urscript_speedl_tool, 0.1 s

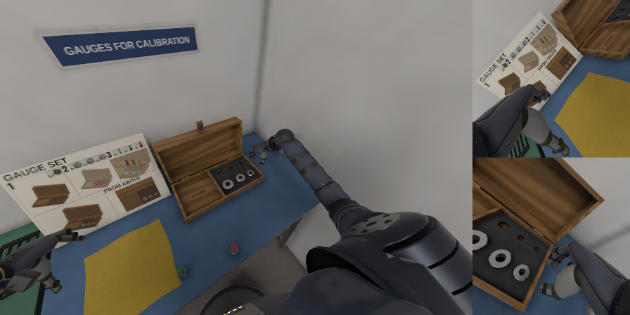R 106 561 548, -2 100 -2, -57 0 82, 36, tips 16 21 125, 24 72 125, 6 72 125, -10 40 66, -21 39 60. L -448 492 106, 0 100 0, 23 0 -97, 96, tips 15 12 123, 21 -105 125, 4 -107 126, -13 -107 122, -28 -105 102. Base. Camera 644, 0 70 71, 100 0 0

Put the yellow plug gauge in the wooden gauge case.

speedl(in_tool([-0.204, 0.042, -0.041, 0.01, -0.52, -0.10]), a=5) # right
rq_move(174) # right
set_thumb([0.005, 0.036, -0.006]) # right
set_index([0.002, -0.019, -0.005]) # right
set_middle([0.000, 0.000, 0.000]) # right
set_ring([0.000, 0.000, 0.000]) # right
set_little([-0.003, 0.000, -0.017]) # right
speedl(in_tool([0.000, 0.000, 0.000, 0.00, 0.00, 0.00]), a=5) # left
rq_move(0) # left
set_thumb([0.000, 0.000, 0.000]) # left
set_index([0.000, 0.000, 0.000]) # left
set_middle([0.000, 0.000, 0.000]) # left
set_ring([0.000, 0.000, 0.000]) # left
set_little([0.000, 0.000, 0.000]) # left
set_base([0.000, 0.000, 0.00])
